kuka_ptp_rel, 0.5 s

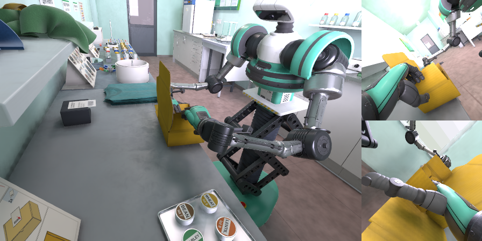R joints 25 20 -9 84 85 -86 -87, 478 -108 771, 9 45 -89, -8 89 44, 96, tips 122 1 32, 26 142 100, 4 153 102, -18 145 97, -39 122 87. L joints 33 30 -9 85 108 -92 -74, 482 149 903, -2 -62 -78, 4 78 -62, 38, tips 15 -20 124, 21 -74 126, 3 -73 125, -13 -75 122, -28 -76 109. Torso joints 224. Base. Camera 733 662 1244, -31 -81 -50, -95 32 7

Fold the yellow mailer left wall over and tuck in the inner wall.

R: PTP_REL {A1 0.02, A2 0.45, A3 0.36, A4 2.05, A5 0.28, A6 -0.58, A7 1.95}
L: PTP_REL {A1 -1.72, A2 -2.47, A3 -4.17, A4 1.72, A5 -3.19, A6 5.47, A7 -0.98}
L: GRIP(39.5)
L: SET_middle({middle_x 1.1, middle_y -1.0, middle_z 0.8})
